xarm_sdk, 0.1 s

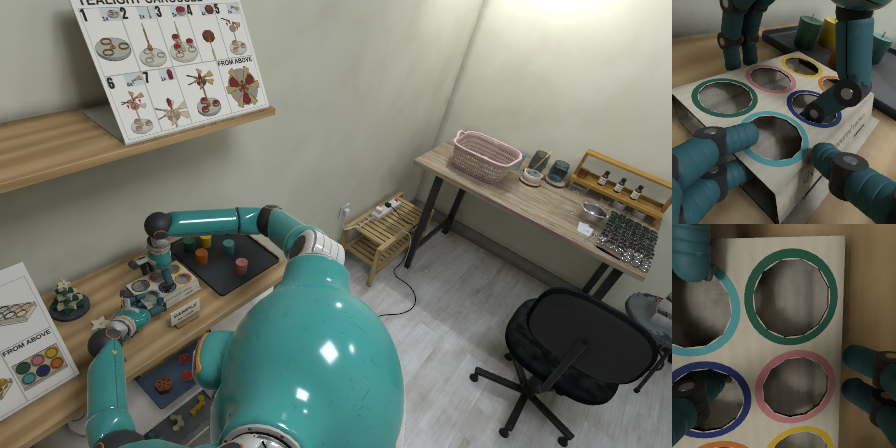R 486 -370 826, 14 -9 -99, 85 -50 17, 74, tips 0 -46 145, 12 45 147, -12 45 147. L 463 -285 831, 7 -92 -39, -97 -15 19, 32, tips 0 25 145, 12 -24 146, -12 -24 146. Base. Camera -23 463 1807, 2 -80 -60, -97 -16 17
right.set_servo_cartesian([486.4, -370.0, 825.8, 170.3, 0.1, 59.7])
right.set_gripper_position(498)
right.move_thumb(0.0, -46.2, 145.4)
right.move_index(11.5, 44.7, 146.6)
right.move_middle(-11.5, 44.8, 146.6)
left.set_servo_cartesian([462.5, -285.0, 831.1, 154.0, -64.4, -57.4])
left.set_gripper_position(216)
left.move_thumb(0.0, 25.2, 144.9)
left.move_index(11.5, -23.7, 146.2)
left.move_middle(-11.5, -24.2, 146.3)
base.move(0.0, 0.0, 0.0)

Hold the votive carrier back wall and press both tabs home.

right.set_servo_cartesian([484.6, -371.5, 819.8, 169.9, 0.4, 59.7])
right.set_gripper_position(464)
right.move_thumb(0.0, -42.2, 145.4)
right.move_index(11.5, 40.7, 146.6)
right.move_middle(-11.5, 40.8, 146.7)
left.set_servo_cartesian([459.4, -284.6, 830.1, 153.9, -64.3, -57.3])
left.set_gripper_position(246)
left.move_thumb(0.0, 27.7, 144.8)
left.move_index(11.5, -26.1, 146.3)
left.move_middle(-11.5, -25.8, 146.2)
base.move(0.0, 0.1, 0.0)
